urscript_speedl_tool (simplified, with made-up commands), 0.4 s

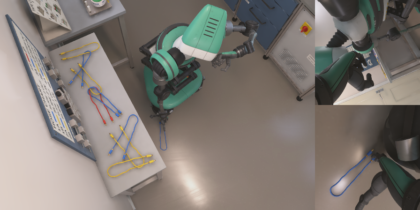R 9 2143 615, 18 67 -73, -8 74 66, 96, tips 15 -36 106, 23 129 107, 1 128 109, -12 131 104, -30 124 84. L 333 1299 732, -45 30 -84, 88 0 -47, 14, tips 18 -26 106, 17 -68 108, 6 -43 74, -10 -40 66, -21 -39 60. Base. Camera 2209, -2 93 36, 100 2 0

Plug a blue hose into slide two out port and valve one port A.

right: speedl(in_tool([-0.011, 0.002, 0.001, 0.00, 0.00, 0.00]), a=5)
right: rq_move(0)
right: set_thumb([0.000, 0.000, 0.000])
right: set_index([-0.002, 0.002, 0.000])
right: set_middle([0.005, 0.004, -0.002])
right: set_ring([0.000, 0.000, 0.000])
right: set_little([0.000, 0.000, 0.000])
left: speedl(in_tool([0.000, 0.000, 0.000, 0.00, 0.00, 0.00]), a=5)
left: rq_move(217)
left: set_thumb([0.000, 0.000, 0.000])
left: set_index([0.000, 0.000, 0.000])
left: set_middle([0.000, 0.000, 0.000])
left: set_ring([0.000, 0.000, 0.000])
left: set_little([0.000, 0.000, 0.000])
set_base([0.000, 0.000, 0.000])
